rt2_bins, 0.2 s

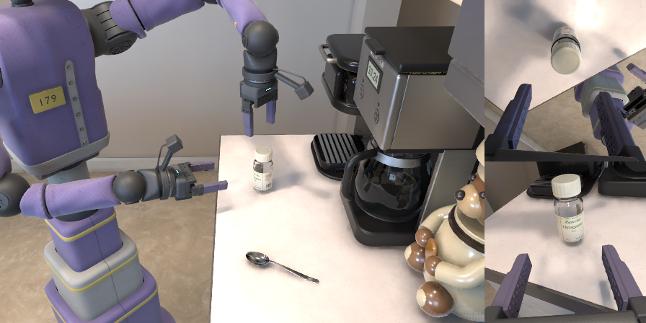R 330 186 979, 37 92 -13, 93 -38 0, 68. L 367 286 1078, 3 0 -100, 7 -100 0, 62. Camera 861 -275 1491, -58 59 -56, 72 70 0

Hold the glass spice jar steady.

0 128 128 128 128 128 128 0 129 128 125 128 133 116 23
